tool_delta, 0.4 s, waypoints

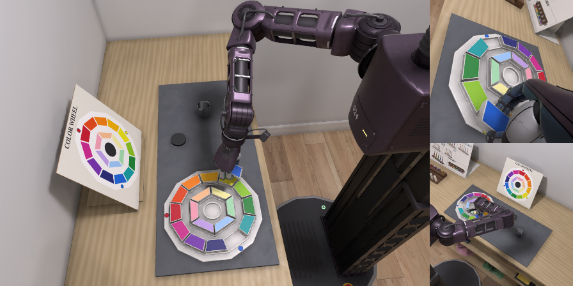R 41 816 499, 16 95 25, -51 30 -81, 27, tips 12 20 104, 20 59 105, 5 59 105, -9 36 47, -18 35 43. Base. Camera 893, -1 81 59, 100 2 0

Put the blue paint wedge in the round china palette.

R564597470489479420485t502512497i499494498m500494498r501498501l500500500 B500501500
